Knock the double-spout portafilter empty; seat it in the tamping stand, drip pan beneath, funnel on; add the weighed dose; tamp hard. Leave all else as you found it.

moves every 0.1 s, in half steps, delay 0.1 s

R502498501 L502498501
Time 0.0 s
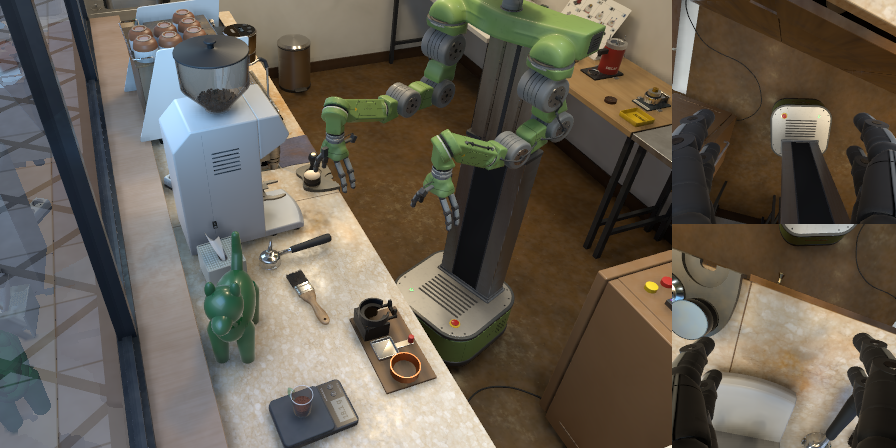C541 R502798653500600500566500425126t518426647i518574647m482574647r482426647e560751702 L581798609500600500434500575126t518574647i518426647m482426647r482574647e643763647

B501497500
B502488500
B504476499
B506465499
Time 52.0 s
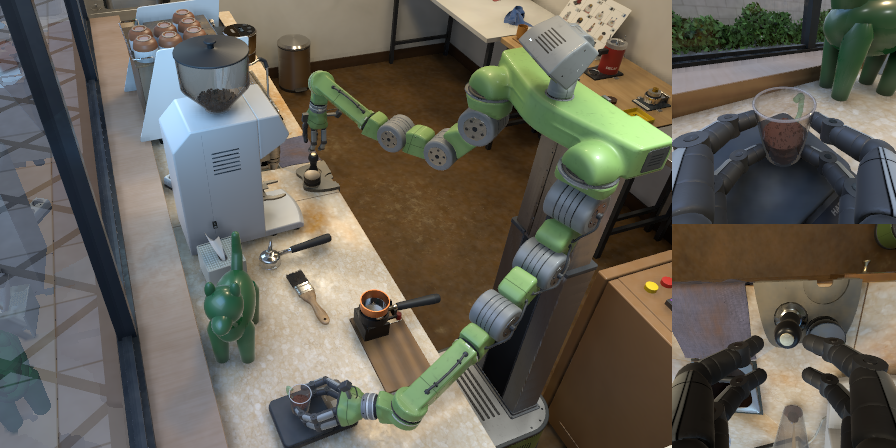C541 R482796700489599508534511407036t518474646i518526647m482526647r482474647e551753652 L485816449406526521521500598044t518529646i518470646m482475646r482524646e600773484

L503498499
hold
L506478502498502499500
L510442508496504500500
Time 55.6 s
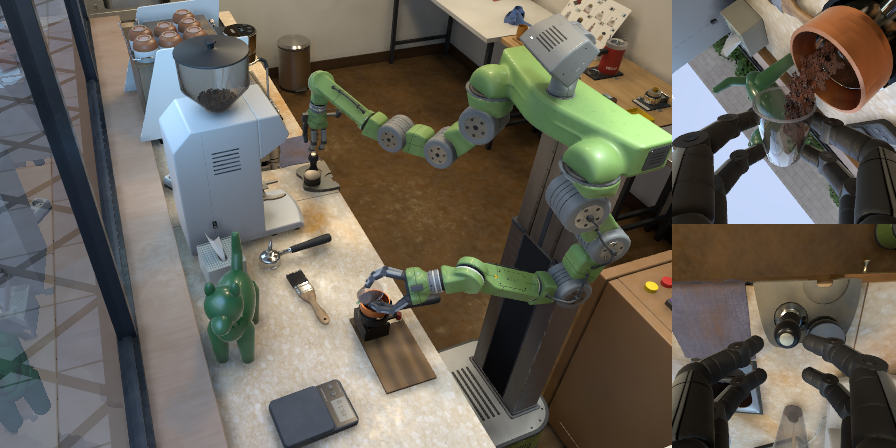C541 R482796700489599508534511407036t518474646i518526647m482526647r482474647e551753652 L527786512404529500522575437044t518529646i518470646m482475646r482524646e660790525

L510500508481500512500
L510500508479500511500
L508500507478500513500
L507502509481500512500
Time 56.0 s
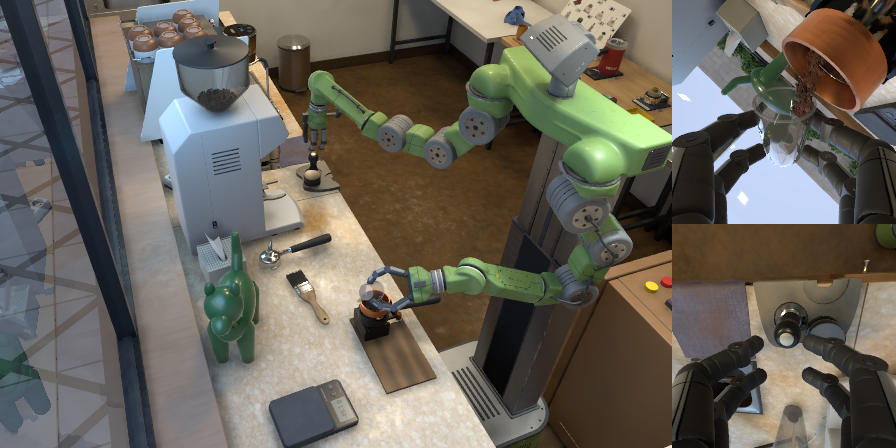C541 R482796700489599508534511407036t518474646i518526647m482526647r482474647e551753652 L529786514402519496516564425044t518529646i518470646m482475646r482524646e666790524

L506502507486500510500
hold
L503498499497500501500
L503498499
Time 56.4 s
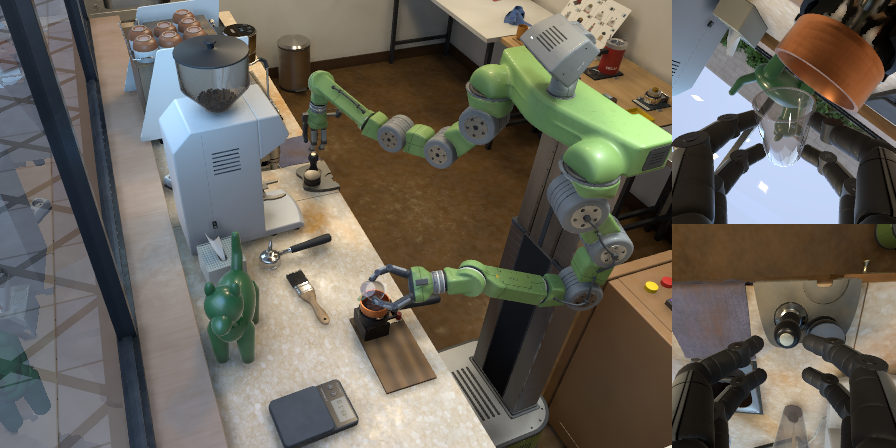C541 R482796700489599508534511407036t518474646i518526647m482526647r482474647e551753652 L529787515401513494512558419044t518529646i518470646m482475646r482524646e667790523

hold
hold
hold
L497498486526500486500
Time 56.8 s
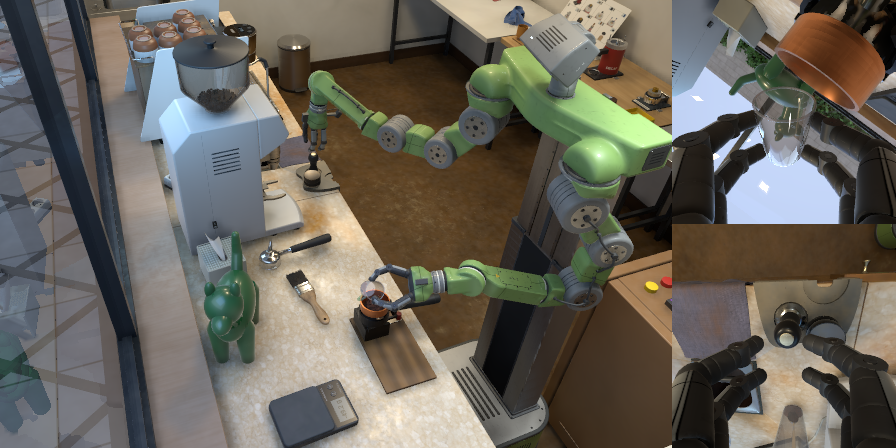C541 R482796700489599508534511407036t518474646i518526647m482526647r482474647e551753652 L529787515401513494512557419044t518529646i518470646m482475646r482524646e667790523

L491496473551500472500
L487494472559500469500
L487498472560500467500
L488500474560500467500
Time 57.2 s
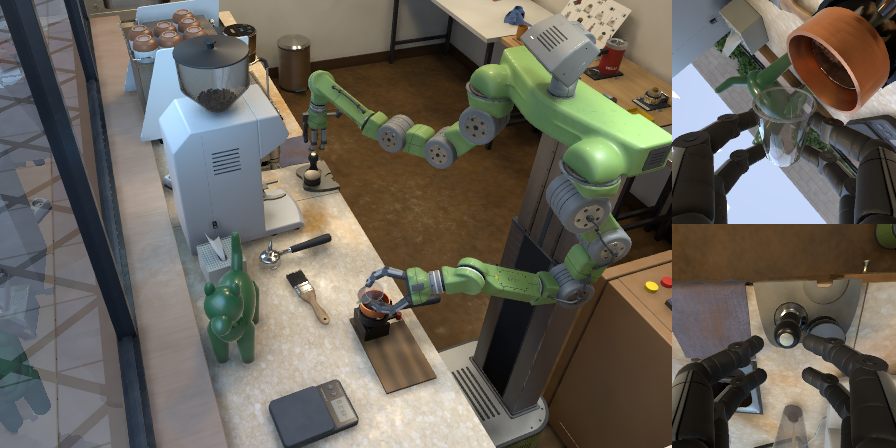C541 R483796700489599508534511407036t518474646i518526647m482526647r482474647e551753652 L527787511405530501523576440044t518529646i518470646m482475646r482524646e660790525

L490500475560500467500
L492500476560500467500
L493500478558500466500
L493504480558502466500
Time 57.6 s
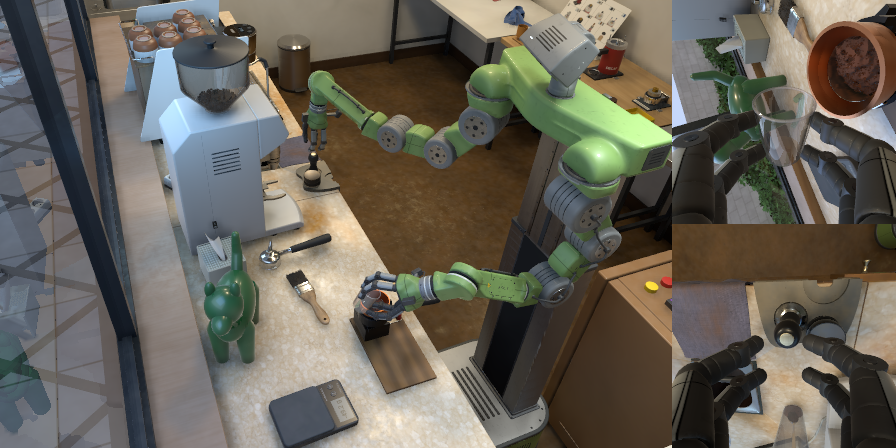C541 R482796700489599508534511407036t518474646i518526647m482526647r482474647e551753652 L524788507414548519544587478044t518529646i518470646m482475646r482524646e644787522

L494510481560502467500
L494516483560500467500
L491520479560498467500
L481522465557492473500
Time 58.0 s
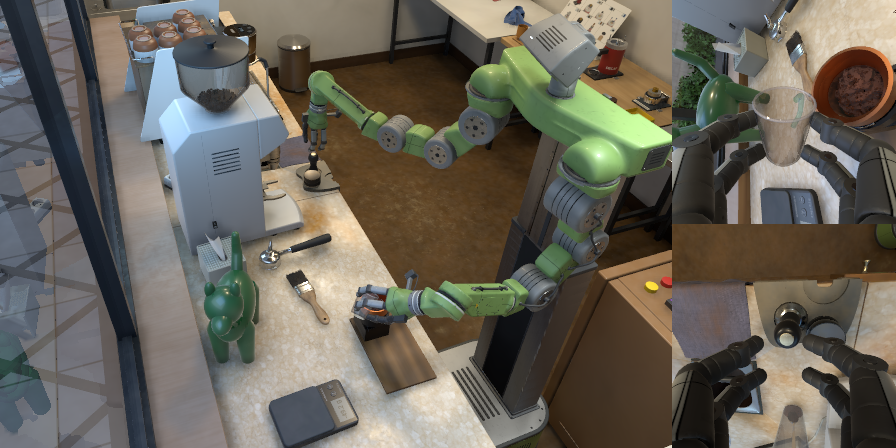C541 R482796700489599508534511407036t518474646i518526647m482526647r482474647e551753652 L523790503428555543565574515044t518529646i518470646m482475646r482524646e631781514

L470524448555482478500
L455524425550470487500
L442522405543460495500
L434522396539454498500
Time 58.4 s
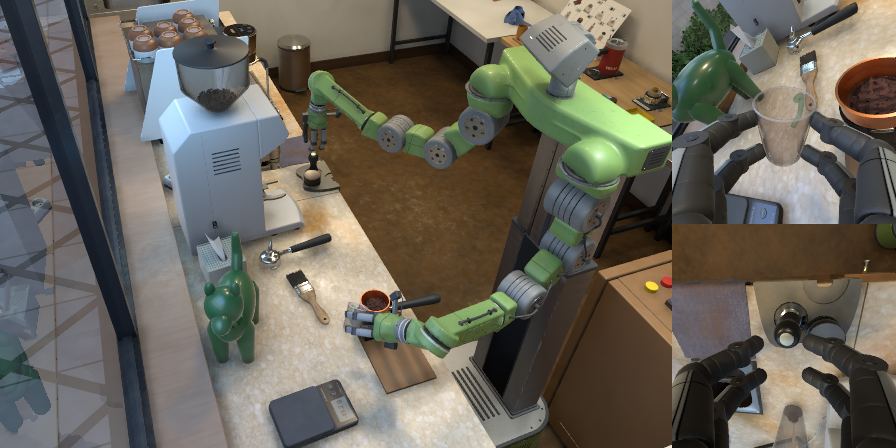C541 R482796700489599508534511407036t518474646i518526647m482526647r482474647e551753652 L514796490428543555570547555044t518529646i518470646m482475646r482524646e618778501

L434522396537454497500
L436520399537454497500
L435522401538452495500
L434526402538452495500
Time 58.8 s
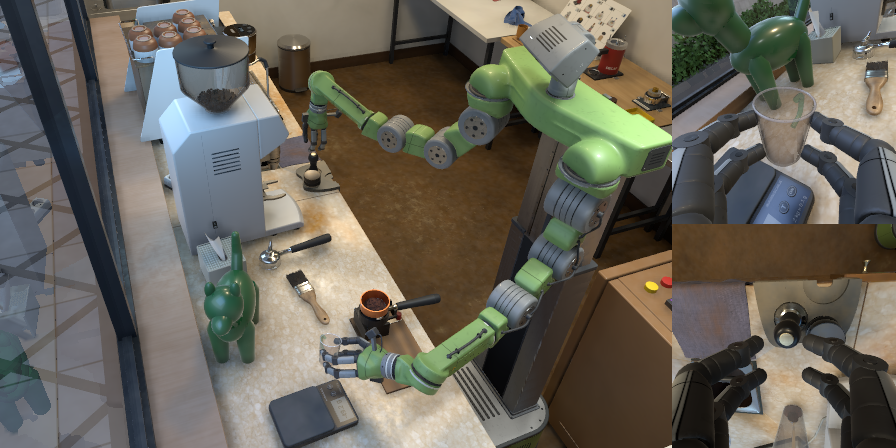C541 R482796700489599508534511407036t518474646i518526647m482526647r482474647e551753652 L498800467414531540547523585044t518529646i518470646m482475646r482524646e609775491

L440532409533456498500
L461552434522468498500
L479566464511482498500
L493558485504490500500
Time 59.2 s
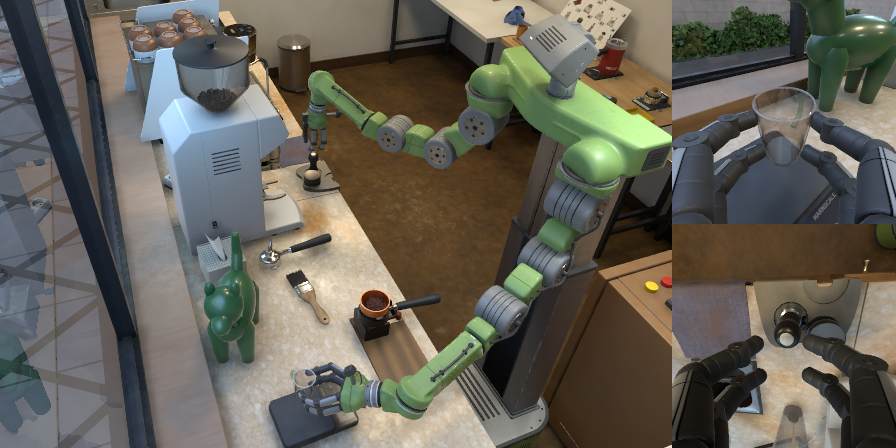C541 R482796700489599508534511407036t518474646i518526647m482526647r482474647e551753652 L487807451407526524525502597044t518529646i518470646m482475646r482524646e602772485

L500538496t500487497i500518496m500518495r500483495
L504518501t500496499i500506499m500506499r500494499
Lt500501500i500499500m500499500r500501500
L504500501t500501500i500499500m500499500r500501500
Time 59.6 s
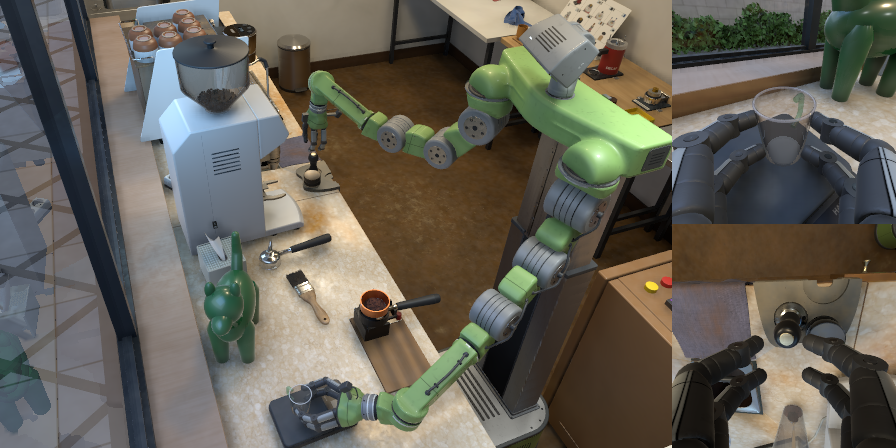C541 R482796700489599508534511407036t518474646i518526647m482526647r482474647e551753652 L486816449406526521521500598045t518530646i518469646m482475646r482525646e600772483

Lt500502500i500498500m500498500r500502500
Lt500502500i500498500m500498500r500502500
Lt500505500i500495500m500493500r500507500
Lm500492500r500508500
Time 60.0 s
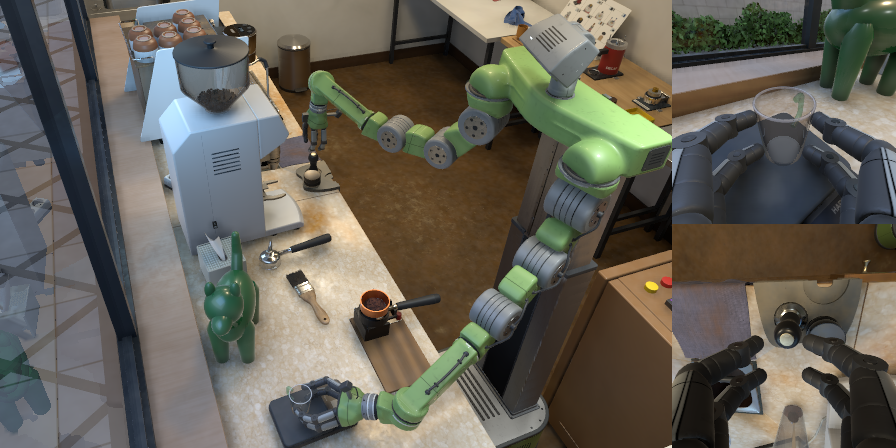C541 R482796700489599508534511407036t518474646i518526647m482526647r482474647e551753652 L486816449406526520521500598050t518533646i518467646m482472646r482528646e600772483

Lt500502500i500498500r500507500
hold
Lm500498500
hold
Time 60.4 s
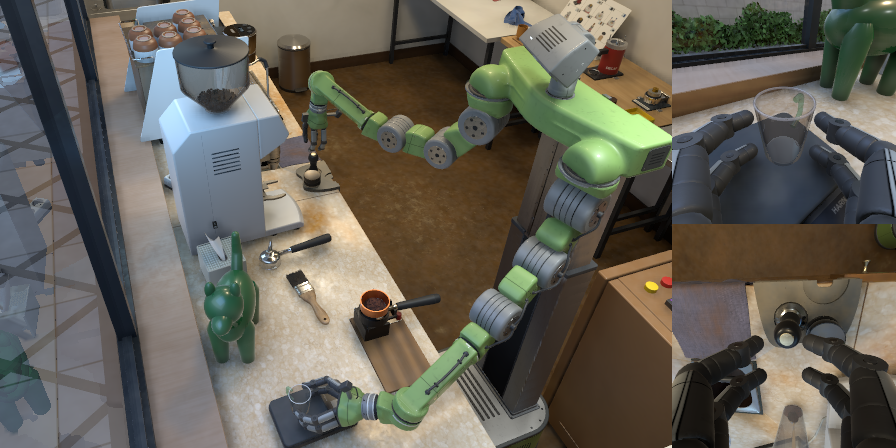C541 R482796700489599508534511407036t518474646i518526647m482526647r482474647e551753652 L486816449406526520521500598056t518536646i518463646m482465646r482535646e600772483

hold
Lr500501500
R503500499499500497500t500501500i500499500m500499500r500501500 L507498498t500503500i500498500m500497500r500504500
R502516501493500489500t500503500i500495499m500495499r500506499 L523492496i500497500
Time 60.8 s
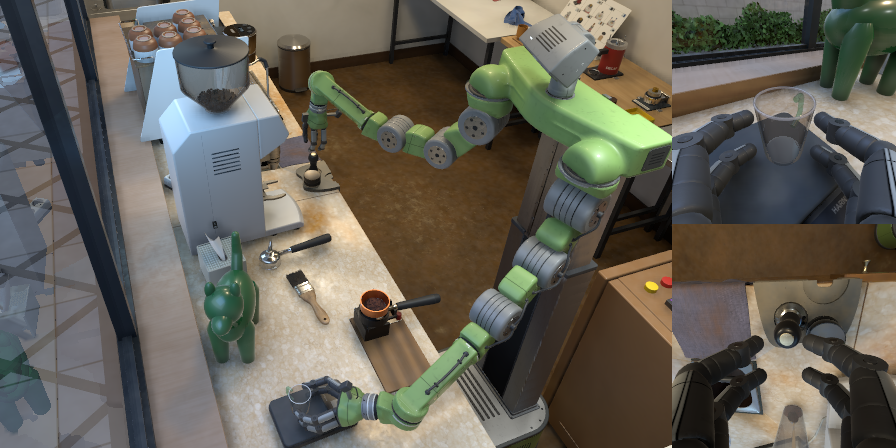C541 R482796700489599507534511407036t518474646i518526647m482526647r482474647e551753652 L486816449406526520521500598056t518536646i518464646m482464646r482535646e600772483

R501534503488498481500t500501500i500499500m500499500r500501500 L539488493t500503500m500497500
R504546501489498485500 L546480492
R504548500494500493500t500502500i500498500m500498500r500502500 L544474491
R504542500t500504500i500495500m500495500r500505500 L542464490
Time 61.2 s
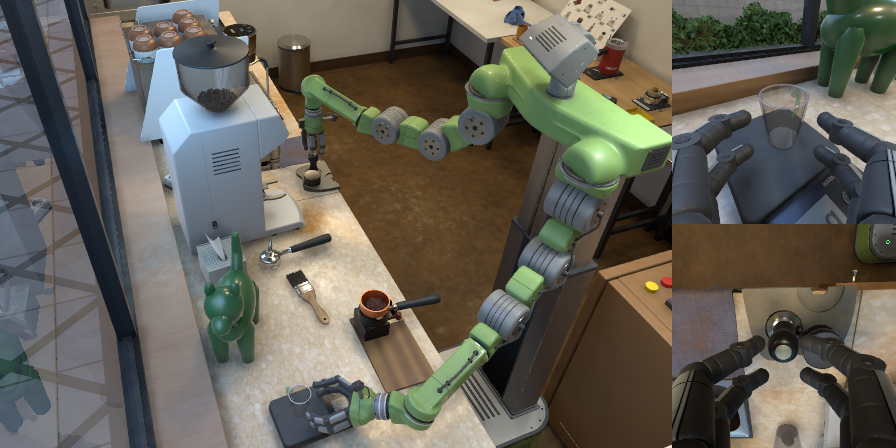C541 R483804700500600500536500407033t518475646i518524646m482524646r482476646e546748656 L493813448406526520521500598062t518539646i518461646m482462646r482539646e606775486

R503526499r500505500 L538456489
R503510497t500504500i500496500m500496500r500505500 L533452491
R503502497t500504500i500495500m500496500r500505500 L531454492
Rt500504500m500496500r500505500 L519470496
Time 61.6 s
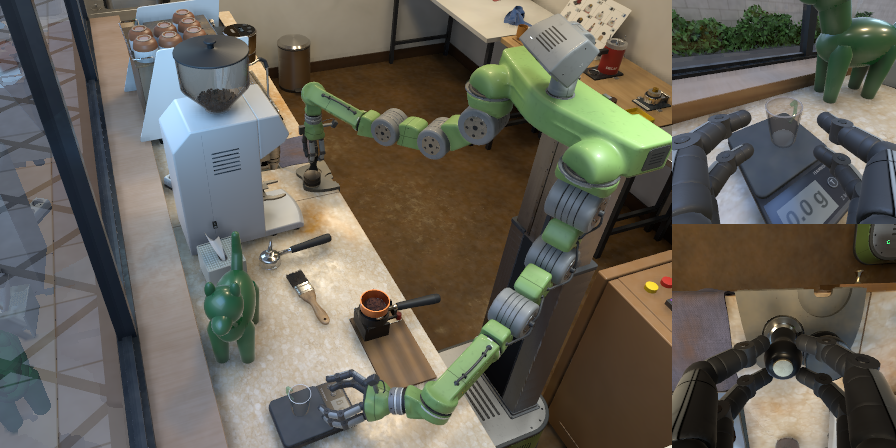C541 R483809700500600500535500406023t518480646i518519646m482519646r482481647e546750656 L501804446406526520521500598062t518539646i518461646m482461646r482539646e612776488

Rt500504500i500495500m500496500r500499500
Rt500499500i500499500m500499500r500501500
Rt500511496i500483493m500484493r500518493
Rt500521490i500470484m500470484r500532483
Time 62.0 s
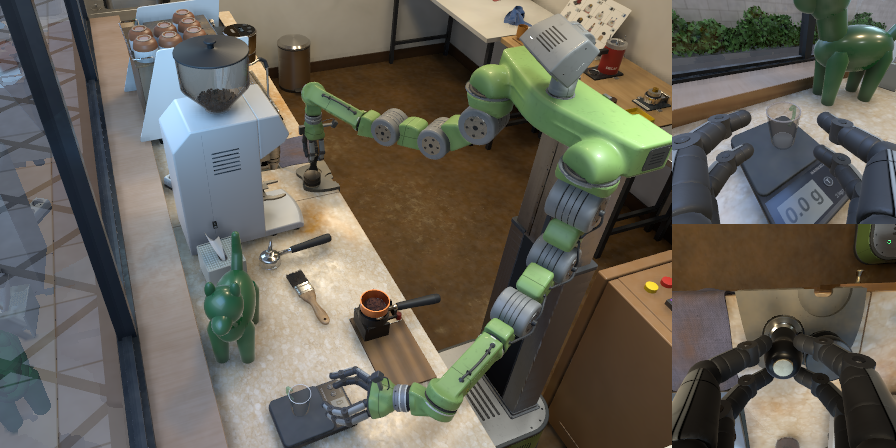C541 R483810700500600500535500406019t519482647i518517647m482517647r482482647e546750656 L502802445406526520521500598062t518539646i518461646m482461646r482539646e614776489

Rt500525488i500466480m500467481r500536480
Rt499521490i500469483m500473486r500530484
Rt499521489i500467481m500471484r500531482
Rt498522488i500464478m500467479r500535478
Rt498525486i500461475m500463476r500539475
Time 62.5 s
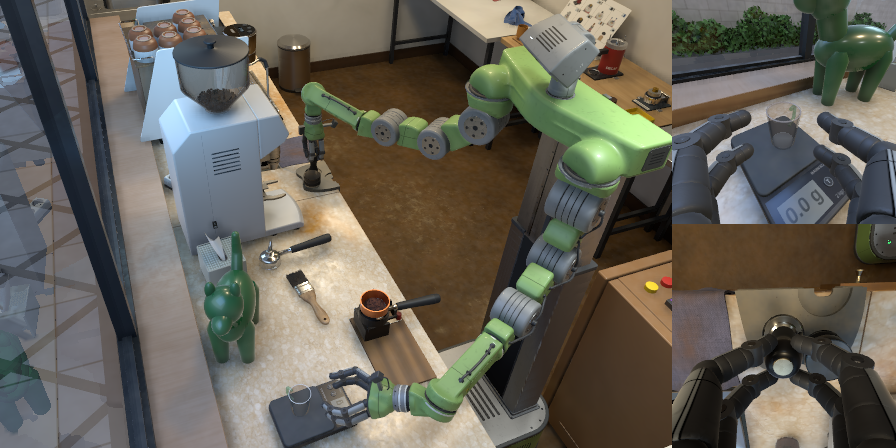C541 R483810700500600500535500406010t520488644i518514646m482512645r482486645e546750656 L502802445406526520521500598062t518539646i518461646m482461646r482539646e614776489

hold
Rt498523487 L503500497
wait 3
R504494500 L502494501
R504482500e496484499 L502480501e498478499
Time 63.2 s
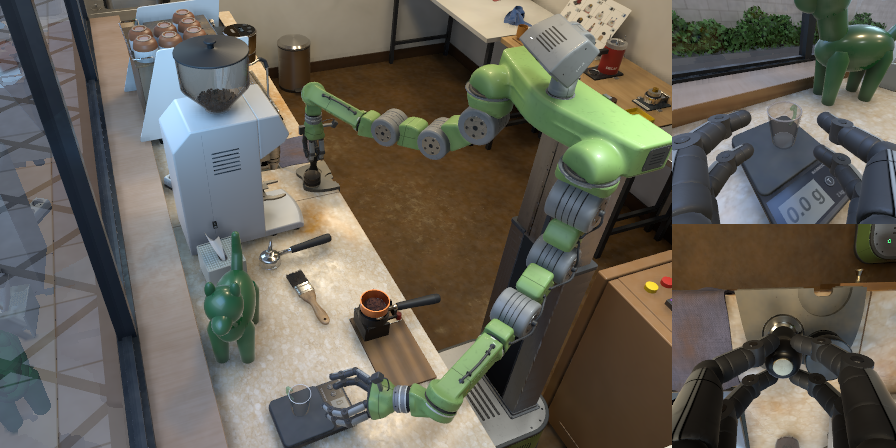C541 R483809700500600500535500406009t521489644i518514646m482512645r482486645e546750656 L502802445406526520521500598062t518539646i518461646m482461646r482539646e614776489

R503462499e496466499 L504464500e498460499
R503446499e496450499 L505454498e497450497
R505446498e496450499 L505456498e496452499
R505452498e496456500 L505460498e496460499
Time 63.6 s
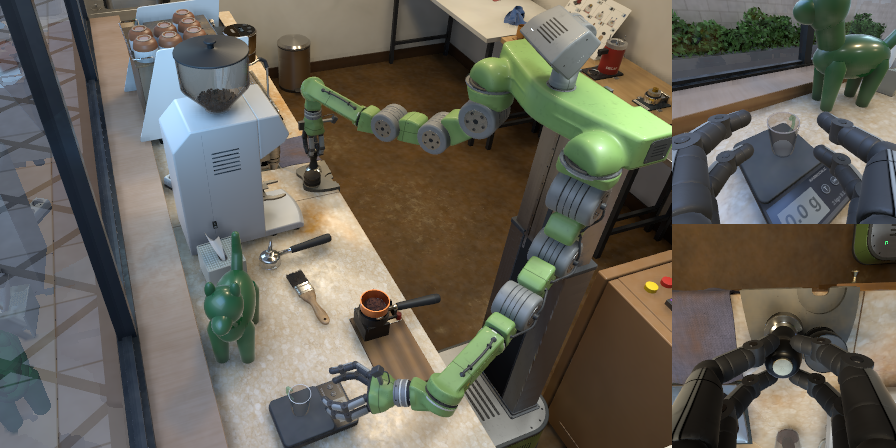C541 R483804700500600500535500406009t521489644i518514646m482512645r482486646e546744656 L502795446406526520521500598062t518539646i518461646m482461646r482539646e614769489

R503470497e496472500 L503476499e496478499
Le496494499
R501496498
hold
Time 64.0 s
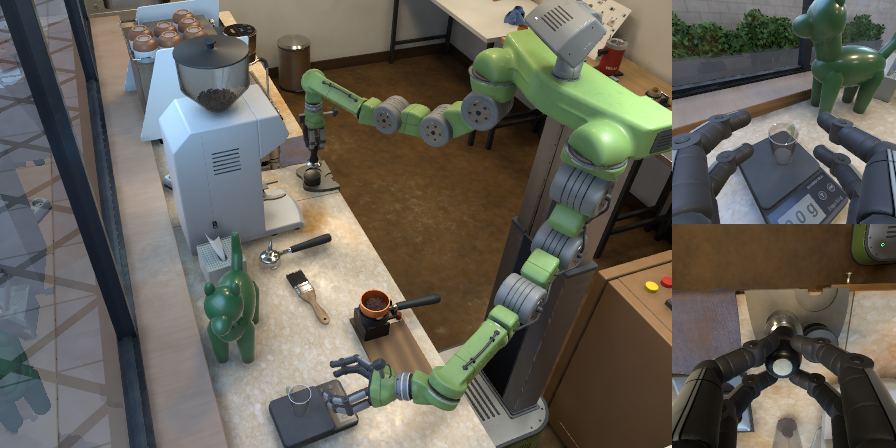C541 R483798700500600500535500406009t521489644i518514646m482512645r482486646e546739656 L502790445406526520521500598062t518539646i518461646m482461646r482539646e614764489

hold
hold
R507472471499500502500
R511454438498500506500
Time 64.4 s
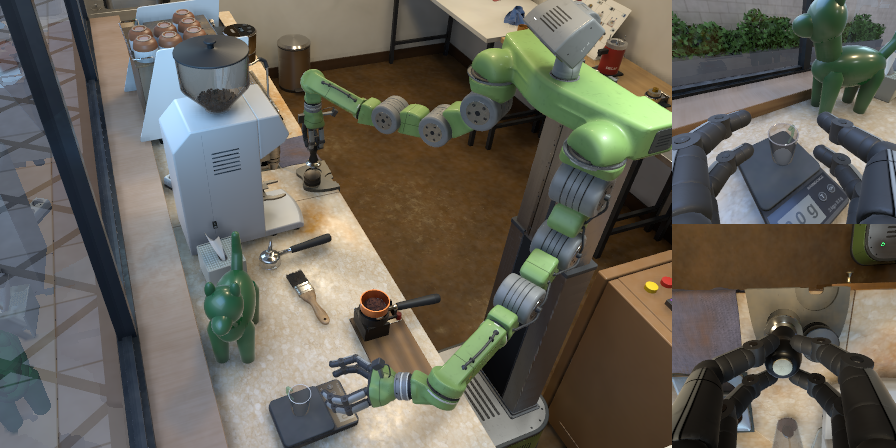C541 R483798700500600500535500406009t521489644i518514646m482512645r482486646e546738656 L502790445406526520521500598062t518539646i518461646m482461646r482539646e614764489

R513462404498500510500
R517480382496500509500
R519488370495500509500
R519488370494500511500
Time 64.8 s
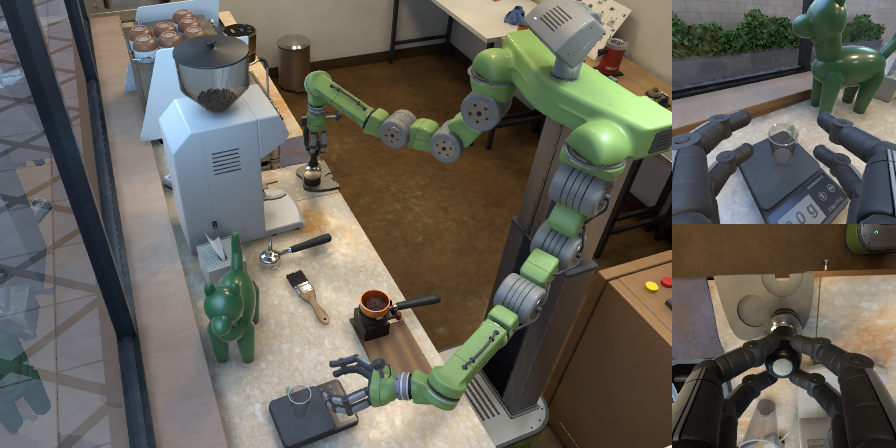C541 R484792682494600499535501406009t521489643i518514646m482512645r482486646e553746644 L502790445406526520521500598062t518539646i518461646m482461646r482539646e614764489

R520488373494500511500
R524486374495500509500
R527486373495500507500
R527486373495500507500
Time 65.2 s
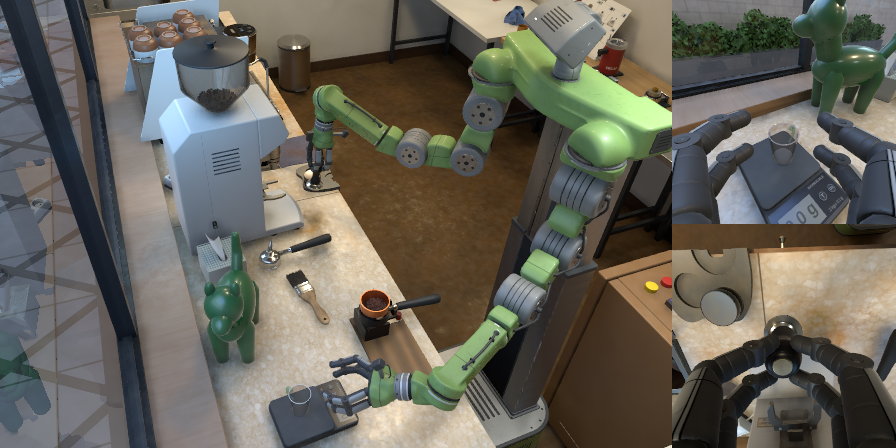C541 R488790654486599496535501406009t521489643i518514646m482512645r482486646e565753630 L502790445406526520521500598062t518539646i518461646m482461646r482539646e614764489

R529486372496500505500e544514450
R533484373496500505500e540514455
R535482374
R536482377497500503500
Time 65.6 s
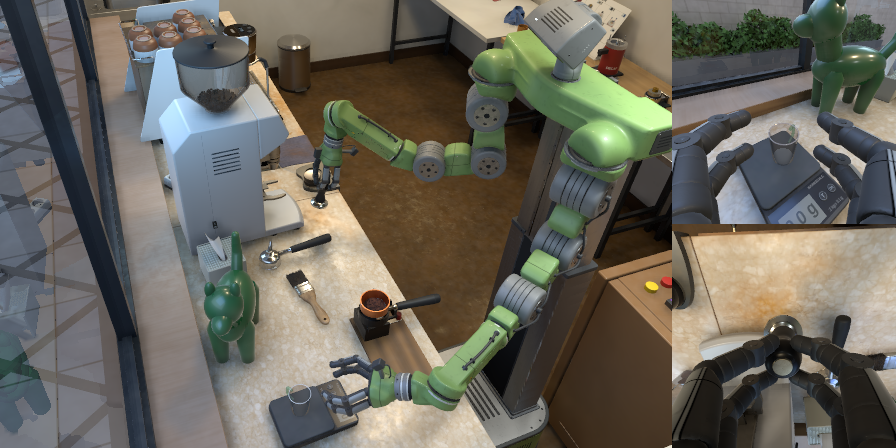C541 R494787626481598494535501406009t521489643i518514646m482512645r482486646e575757618 L502790445406526520521500598062t518539646i518461646m482461646r482539646e614764489

R540482378 L504498501
R543482380
R545480380
R546478378e517494472
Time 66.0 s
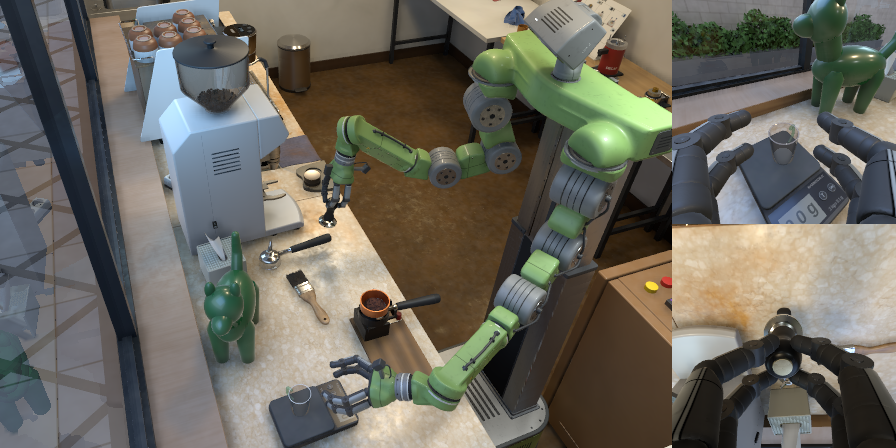C541 R502784600480598494535501406009t521489643i518514646m482512645r482486646e584756611 L502790445406526520521500598062t518539646i518461646m482461646r482539646e614764489

R547478381498498499500e509496471
R549478382499498497500e503492469
R550478384e498488467
R551478382499500497500e493484461
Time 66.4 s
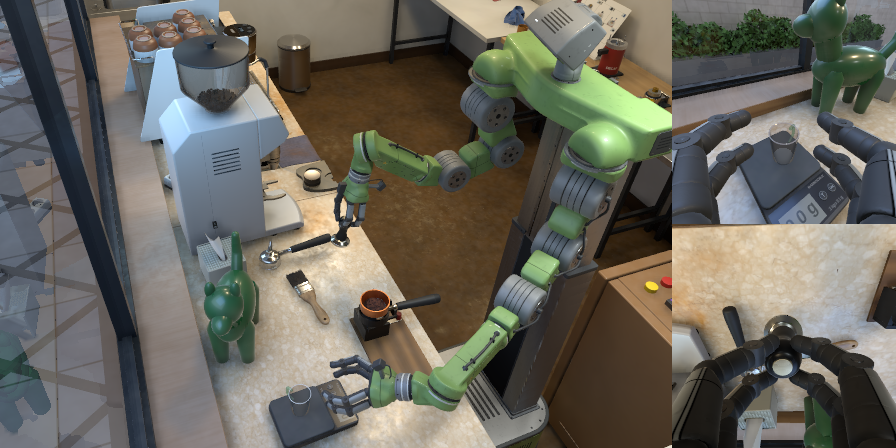C541 R512780574480598494535501406009t521489643i518514646m482512645r482486646e587755605 L502790445406526520521500598062t518539646i518461646m482461646r482539646e614764489

R551476382499500497500e489484455
R550476384499500497500
R551480382
R550484384
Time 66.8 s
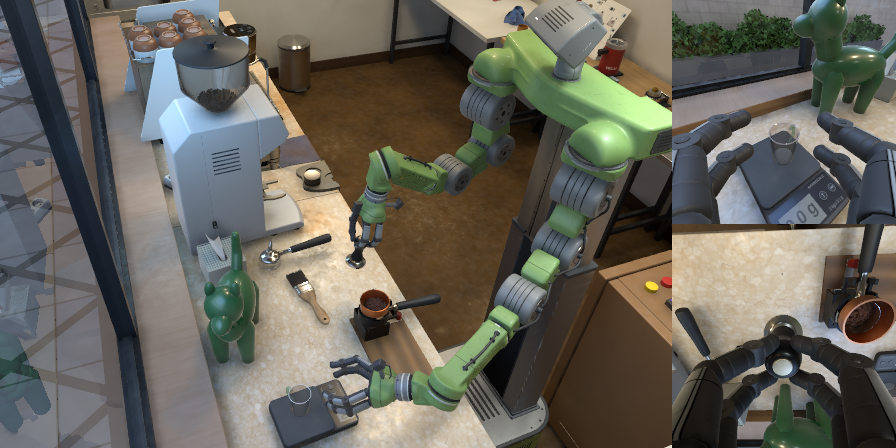C541 R522776548482598495535502406009t521489643i518514646m482512645r482486646e585751595 L502790445406526520521500598062t518539646i518461646m482461646r482539646e614764489

R550488384498498499500
R545492391
R529494434498500499500
R512496481
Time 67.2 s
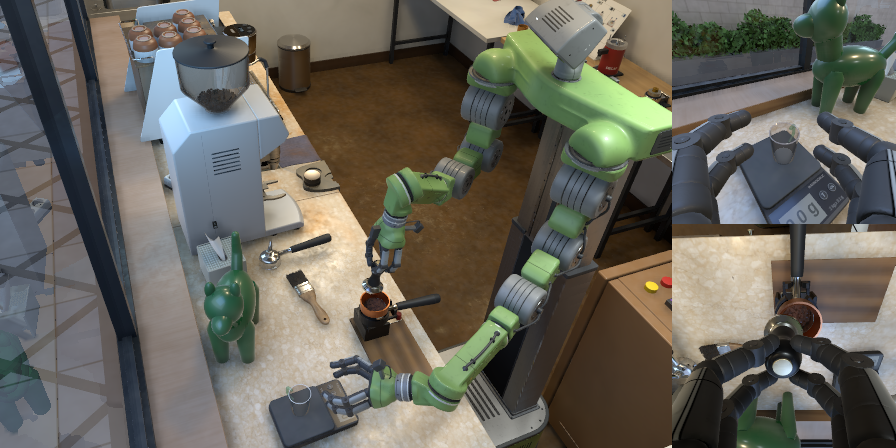C541 R532774522483598495535502407009t521489643i518514646m482512645r482486646e584745582 L502790445406526520521500598062t518539646i518461646m482461646r482539646e614764489

hold
hold
hold
hold
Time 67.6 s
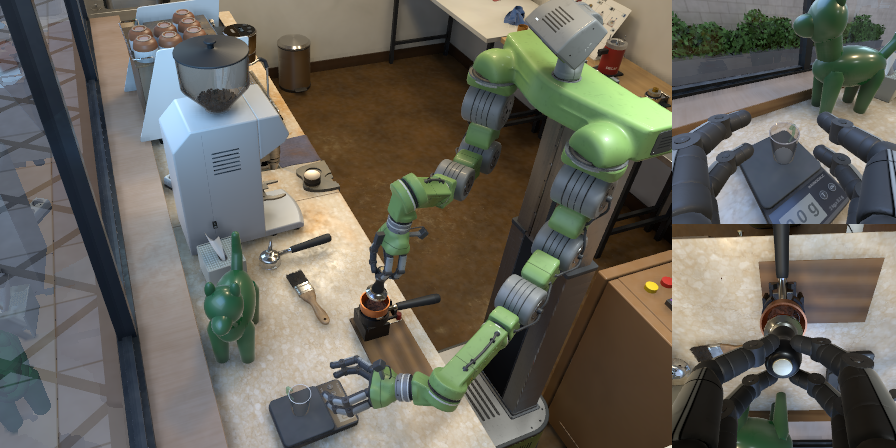C541 R534774519483598495535501406009t521489643i518514646m482512645r482486646e584744581 L502790445406526520521500598062t518539646i518461646m482461646r482539646e614764489

hold
R501496503
hold
hold
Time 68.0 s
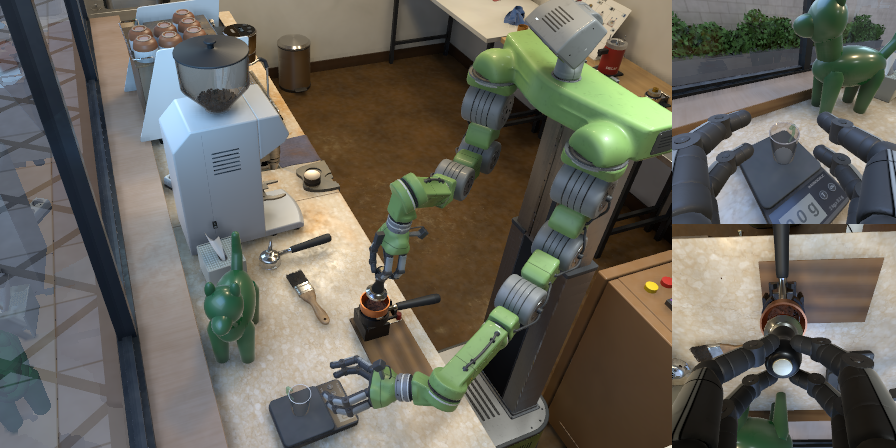C541 R534774519483598495535501406009t521489643i518514646m482512645r482486646e584744581 L502790445406526521521500598062t518539646i518461646m482461646r482539646e614764489

hold
R500522504497500501500
R499546504
R499546504499500502500
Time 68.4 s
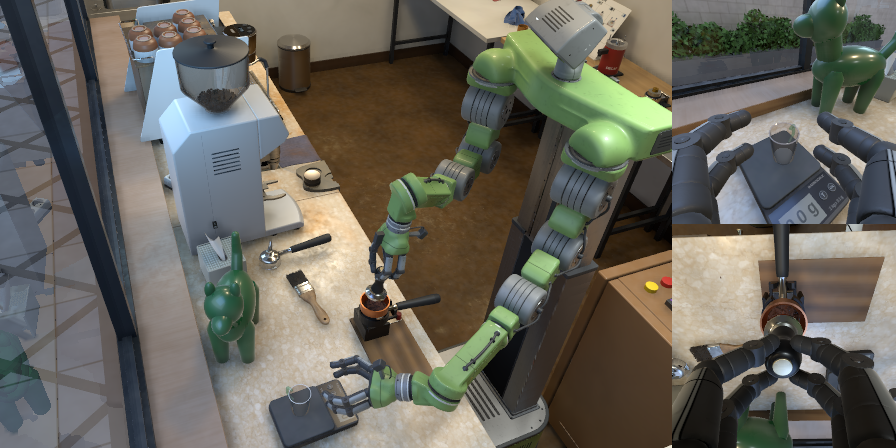C541 R533776520483598494535500406009t521489643i518514646m482512645r482486646e584746581 L502790445406526520521500598062t518539646i518461646m482461646r482539646e614764489

R499530502
R503520503
R505514504
R505508504500500500500
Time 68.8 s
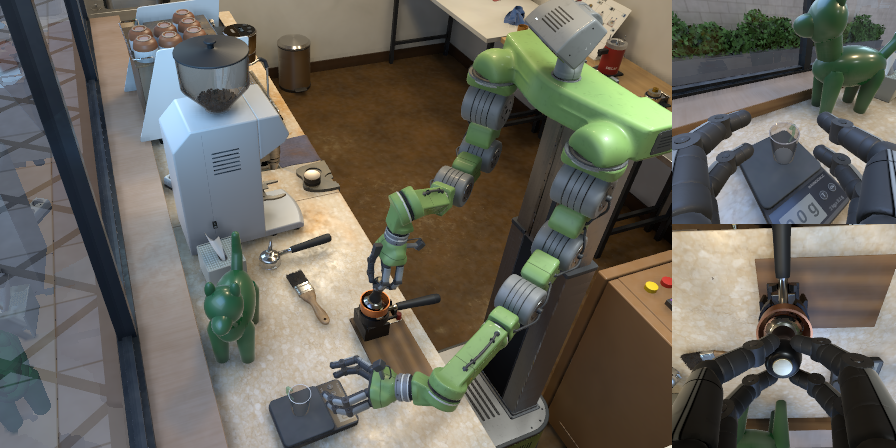C541 R533785520482598494535500406009t521489643i518514646m482512645r482486646e585752583 L502790445406526520521500598062t518539646i518461646m482461646r482539646e614764489

R503506503501500496500
R496504500504500489500
R486506497507500481500
R484510496508500479500
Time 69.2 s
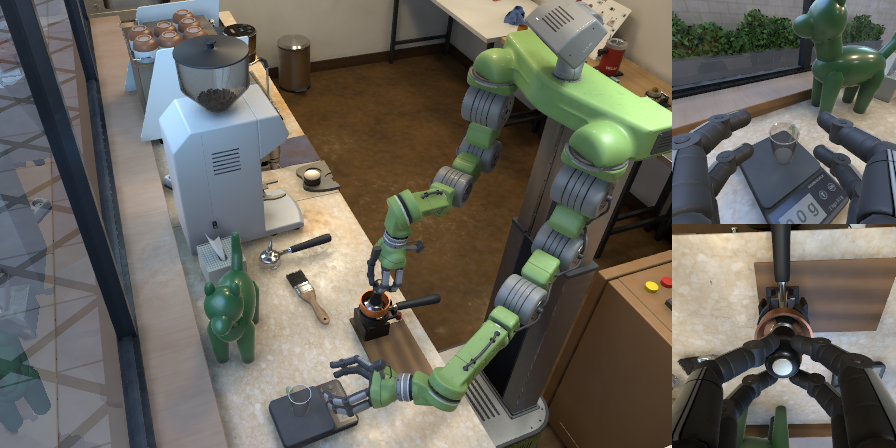C541 R533787519486599495535500406009t521489643i518514646m482512645r482486646e584751582 L502790445406526520521500598062t518539646i518461646m482461646r482539646e614764489

R487508500506500483500
R493502502504500491500
hold
hold
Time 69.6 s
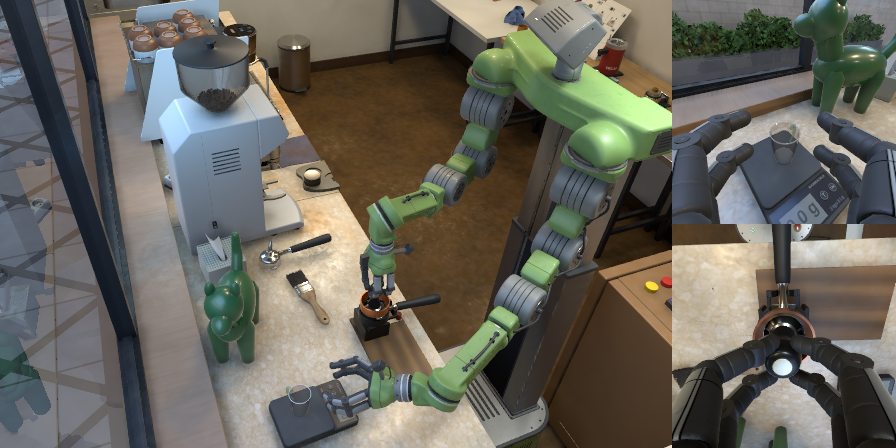C541 R530789518498600500535501406009t521489643i518514646m482512645r482486646e578746577 L502790445406526520521500598062t518539646i518461646m482461646r482539646e614764489

hold
hold
hold
R502514505501500498500
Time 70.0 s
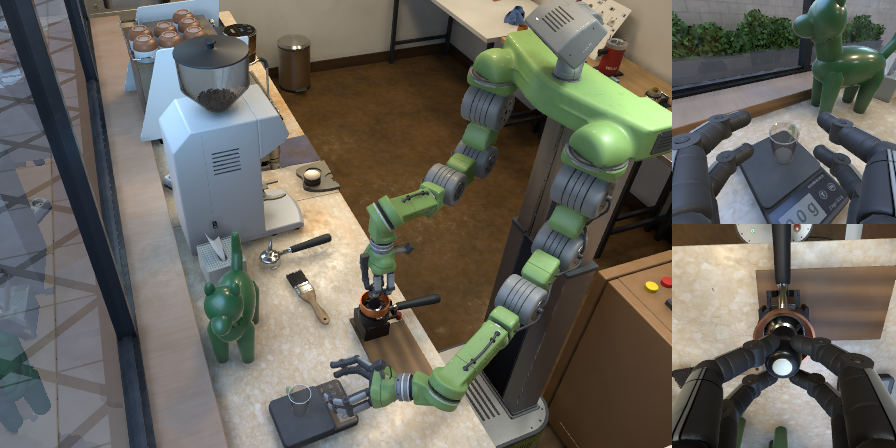C541 R530789518498600500535500406009t521489643i518514646m482512645r482486646e578746577 L502790445406526520521500598062t518539646i518461646m482461646r482539646e614764489

R504528506503500497500
R506538507506500496500
R505550508
R505558508507500494500
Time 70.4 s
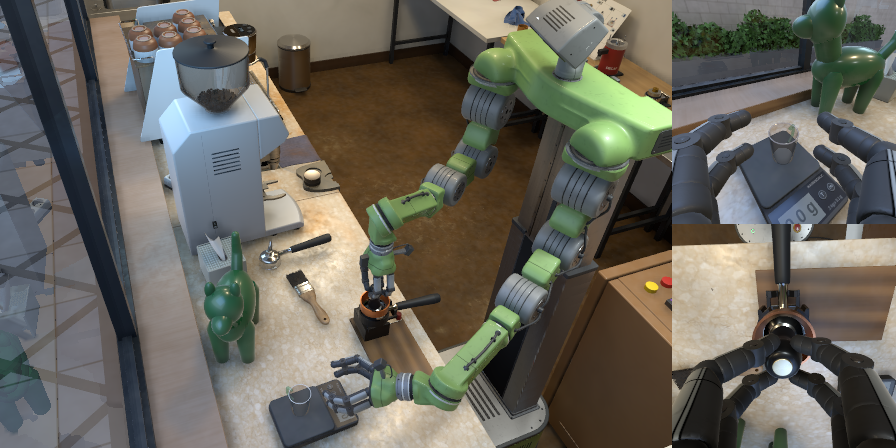C541 R530790518498600500535501406008t521490643i518514645m482512645r482486645e577746577 L503789445406526520521500598062t518539646i518461646m482461646r482539646e614764489

R505564510
R505566510
hold
hold
